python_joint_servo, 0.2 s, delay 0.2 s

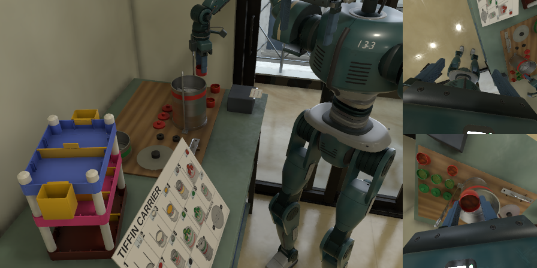R joints 42 129 -68 122 -75 62 16, 196 -526 246, -1 -1 -100, 34 94 -2, 45. L joints 153 10 -111 77 -30 100 -120, 352 17 587, 0 0 -100, 0 -100 0, 110. Torso joints 500. Base. Camera 1080 488 916, -53 -61 -60, -75 66 -1
right.servo_j([0.738, 2.250, -1.179, 2.135, -1.304, 1.075, 0.271])
right.gripper.move(0.045)
left.servo_j([2.664, 0.177, -1.943, 1.346, -0.515, 1.745, -2.090])
left.gripper.move(0.110)
torso.move(0.500)
base.move(0.000, 0.000, 0.000)

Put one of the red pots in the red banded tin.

right.servo_j([0.647, 1.964, -0.965, 1.894, -1.360, 1.227, 0.399])
right.gripper.move(0.040)
left.servo_j([2.665, 0.179, -1.943, 1.350, -0.515, 1.743, -2.089])
